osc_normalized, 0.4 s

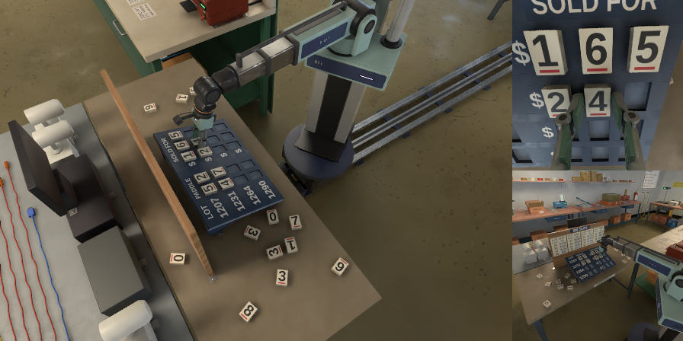R 685 -338 95, 26 -16 -95, -52 -85 0, 39. Base. Camera 1271 192 1100, -47 -23 -85, -44 90 0

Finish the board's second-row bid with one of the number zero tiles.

[0.057, 0.260, 0.159, -0.022, 0.045, 0.092, 0.05, 0.000, 0.000, 0.000]
